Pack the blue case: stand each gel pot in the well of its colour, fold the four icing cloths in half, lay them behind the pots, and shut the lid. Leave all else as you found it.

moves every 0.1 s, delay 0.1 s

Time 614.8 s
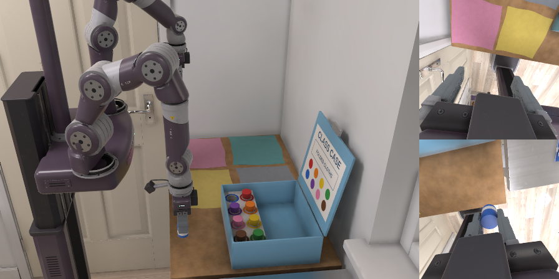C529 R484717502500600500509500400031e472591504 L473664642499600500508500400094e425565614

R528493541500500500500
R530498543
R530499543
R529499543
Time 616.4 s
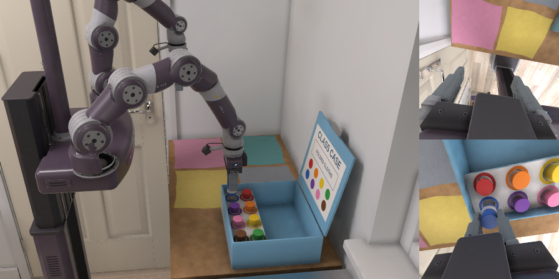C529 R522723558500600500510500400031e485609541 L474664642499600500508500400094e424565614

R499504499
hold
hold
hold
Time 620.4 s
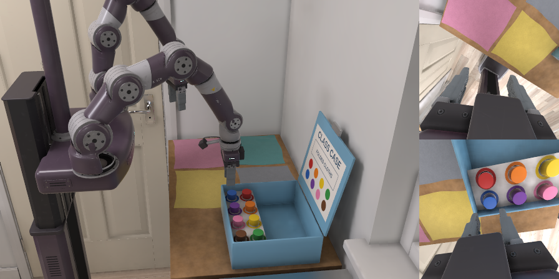C529 R519716559501600500512500401040e481603540 L471684636499600500548500412077e434569618

R480496506500483500500 L497519493500486499500
R477499506500483501500 L497519493500487499497
R475500507500483501500 L496519493500487500500
R475500507500483500503 L496519492500487500497
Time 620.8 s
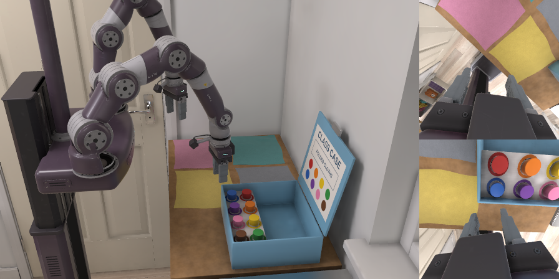C529 R510715561500600500536500407044e477599542 L470693633500600500565500424071e441572620

R475501507500483500500 L497520492500487499500
R475501507500483501500 L496522492500486499496
R475502507500483501500 L496522492500485499500
R476504507500483500503 L497523492500485500496
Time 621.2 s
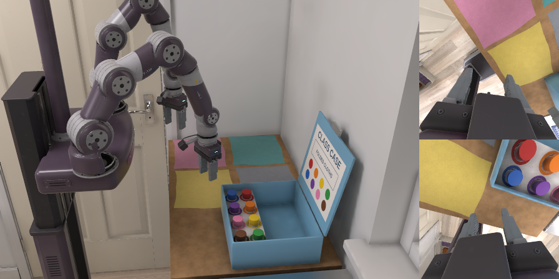C529 R500715565500600500559500419047e472597545 L469703630500600500580500440064e449577622

R477505507500483500500 L497523492500485500500
R477507507500483500500e497501505 L496523491500484499500e516519501
R477509506500483501500e495504511 L496523491500485499500e518520501
R478510506500483501500 L496523492500487499496
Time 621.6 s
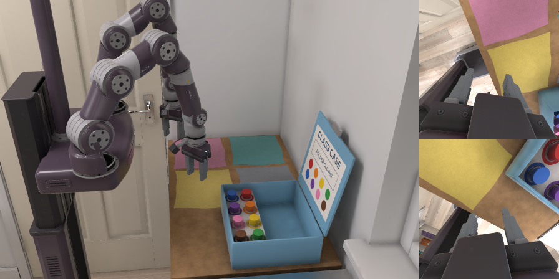C529 R490718568500600500577500437050e468596549 L468713627500600500592500460060e457585623

R480511506500482500500 L496523492500487500500
R480513505501483500500 L496523492500486500500
R480514506501483500500 L497522492500487499500
R481516505500483500500 L497521492500488499497
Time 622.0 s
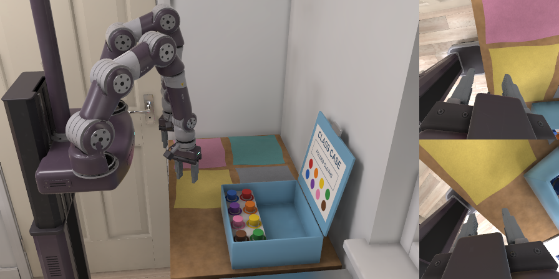C529 R482724571500600500591500459050e466599554 L466724624499600500598501479056e466595624

R481517505500483500500 L497518493500489499500
R481517506500483500500 L497516494500490499500
R481517506501483500500 L497515494500491500500
R482517505501483500500 L497515494500491500500
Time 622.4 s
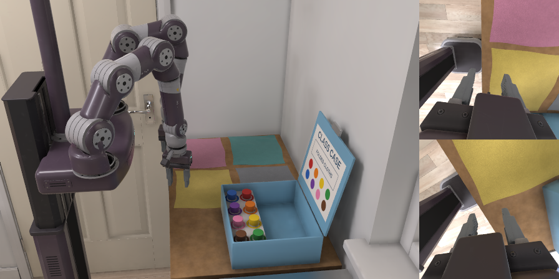C529 R474731573500600500599500484050e464605561 L465732621500600500600500495053e471604623

R483515504500485500500 L497513494500492500500
R485513503500487500500 L498511495500493499497
R489509503501490500500 L498508496500495499500
R492506501500494500500 L498505497500497500500
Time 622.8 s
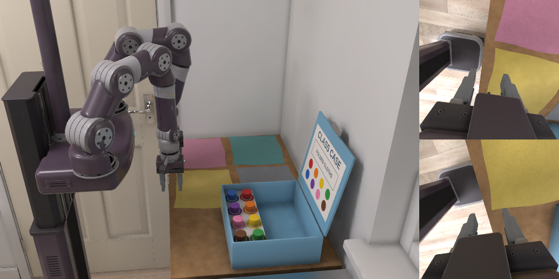C529 R467738576500600500600500505050e461611566 L464738619500600500600500507050e475611622

R495503499500497500500 L499502498500498500500
Re496503494
hold
R499499499
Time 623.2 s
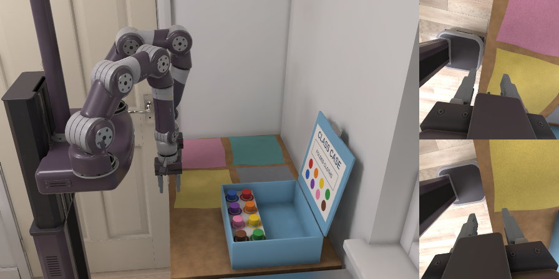C529 R466739576500600500600500510050e460612567 L464739619500600500600500510050e476613621

hold
hold
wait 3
L498498498
hold
